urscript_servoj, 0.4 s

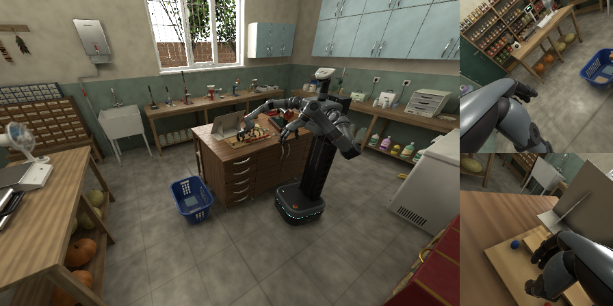R joints 44 69 -56 87 -139 73 -88, 587 -382 66, 0 0 -100, 57 -82 0, 30, tips 17 24 124, 26 70 124, 6 70 124, -13 40 67. L joints 29 64 5 127 64 -103 39, 519 314 409, 0 0 -100, -100 0 0, 96, tips 17 13 122, 29 -106 123, 6 -107 125, -18 -107 121. Torso joints 703. Base. Camera 1110 1101 895, -22 -82 -53, -96 28 -2
servoj([0.7620, 1.1987, -0.9817, 1.5159, -2.4312, 1.2771, -1.5394]) # right
rq_move(176) # right
set_thumb([0.017, 0.024, 0.124]) # right
set_index([0.026, 0.070, 0.124]) # right
set_middle([0.006, 0.070, 0.124]) # right
set_ring([-0.013, 0.040, 0.067]) # right
servoj([0.5058, 1.1228, 0.0867, 2.2196, 1.1130, -1.7976, 0.6781]) # left
rq_move(0) # left
set_thumb([0.017, 0.013, 0.122]) # left
set_index([0.029, -0.106, 0.123]) # left
set_middle([0.006, -0.107, 0.125]) # left
set_ring([-0.018, -0.107, 0.121]) # left
set_torso([0.703])
set_base([0.000, 0.000, 0.0000])

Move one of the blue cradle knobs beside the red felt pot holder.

servoj([0.7817, 1.2117, -0.9914, 1.4217, -2.3623, 1.0303, -1.8696]) # right
rq_move(175) # right
set_index([0.025, 0.070, 0.124]) # right
set_ring([-0.013, 0.041, 0.067]) # right
set_base([0.000, 0.000, 0.0001])
